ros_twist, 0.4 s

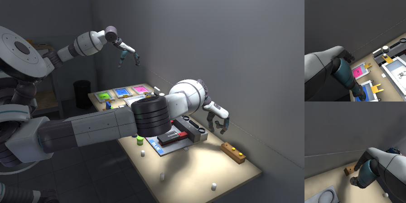R 975 -326 976, 4 -7 -100, 58 -81 8, 14, tips 21 34 154, 23 82 155, 9 54 93. L 823 433 1124, 1 0 -100, -100 0 -1, 119, tips 22 14 152, 30 -130 154, 6 -130 154. Base. Camera 189 -933 1616, 47 75 -46, 86 -51 4

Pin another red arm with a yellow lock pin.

right_twist: {linear: {x: 0.049, y: -0.177, z: -0.050}, angular: {x: 0.03, y: 0.01, z: 0.28}}
right_gripper: {position: 0.014}
right_thumb: {thumb_x: 0.000, thumb_y: 0.000, thumb_z: 0.000}
right_index: {index_x: 0.000, index_y: 0.000, index_z: 0.000}
right_middle: {middle_x: 0.000, middle_y: 0.000, middle_z: 0.000}
left_twist: {linear: {x: 0.000, y: 0.000, z: 0.000}, angular: {x: 0.00, y: 0.00, z: 0.00}}
left_gripper: {position: 0.119}
left_thumb: {thumb_x: 0.000, thumb_y: 0.000, thumb_z: 0.000}
left_index: {index_x: 0.000, index_y: 0.000, index_z: 0.000}
left_middle: {middle_x: 0.000, middle_y: 0.000, middle_z: 0.000}
cmd_vel: {linear: {x: 0.000, y: 0.000}, angular: {z: 0.000}}
